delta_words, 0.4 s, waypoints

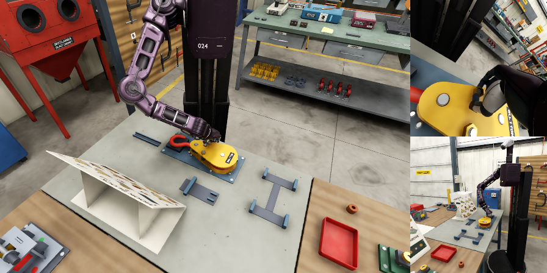R 36 723 673, 0 100 -1, 67 1 75, 7, tips 15 25 91, 15 52 92, 5 37 53, -8 36 48, -18 35 43. Base. Camera 787, 1 71 71, 100 -2 0

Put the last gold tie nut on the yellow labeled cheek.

R down 1 tipaway 1 cw 50 tipright 1 close 7t501511495i503488494m500500501r500499501l500500500 B500500500
